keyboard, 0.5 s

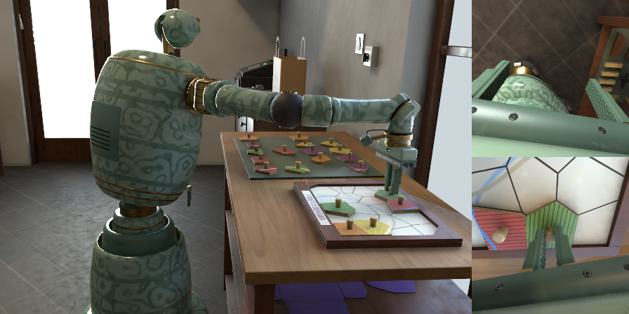R 423 401 1108, 0 100 0, -26 0 97, 14. L -258 752 1841, 0 100 -1, 100 0 -9, 110. Base. Camera 1243, 0 28 96, 100 -2 0

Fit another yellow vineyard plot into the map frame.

R> r5 z22
